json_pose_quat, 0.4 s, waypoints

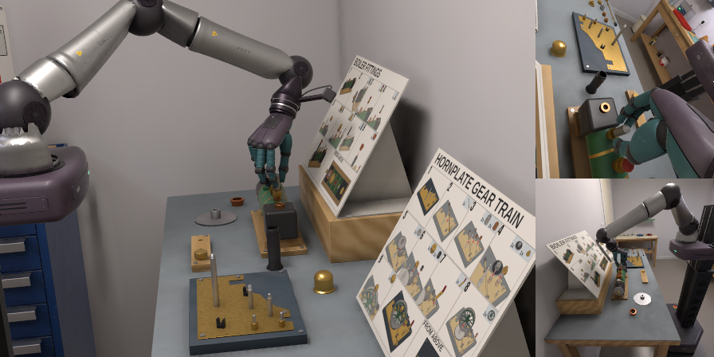R 538 152 141, 0 1 -100, -65 -76 -1, 21, tips 15 29 124, 24 65 125, 7 66 125, -10 41 59, -22 40 54. Base. Camera 416 -1392 584, 6 96 -27, 99 -8 -6
{"arm": {"position": [0.538, 0.152, 0.141], "rotation": [0.003, -0.939, 0.345, 0.000], "gripper": 0.021, "thumb": [0.015, 0.029, 0.124], "index": [0.024, 0.065, 0.125], "middle": [0.007, 0.066, 0.125], "ring": [-0.010, 0.041, 0.059], "little": [-0.022, 0.040, 0.054]}, "base": [0.000, 0.000, 0.000]}

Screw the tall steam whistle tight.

{"arm": {"position": [0.536, 0.153, 0.143], "rotation": [-0.002, -0.988, -0.153, 0.001], "gripper": 0.020, "index": [0.023, 0.065, 0.125], "middle": [0.007, 0.065, 0.126], "ring": [-0.010, 0.040, 0.065], "little": [-0.022, 0.039, 0.059]}}
